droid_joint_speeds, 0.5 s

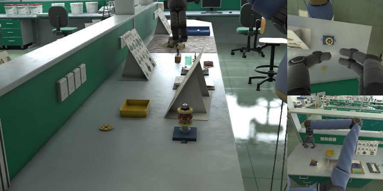R joints 132 33 -105 119 -66 38 107, 601 -34 369, -5 21 -98, 26 95 19, 20, tips 0 -22 159, 15 21 160, -15 21 160. Torso joints 683. Camera 898 1280 590, -11 -95 -30, -99 12 -3

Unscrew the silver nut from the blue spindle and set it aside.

[0.12, -0.16, -0.11, -0.03, -0.05, 0.03, 0.47, 0.87, 0.000, 0.000, 0.000, 0.000, 0.000, 0.000, 0.000, 0.000, 0.000, -0.002]
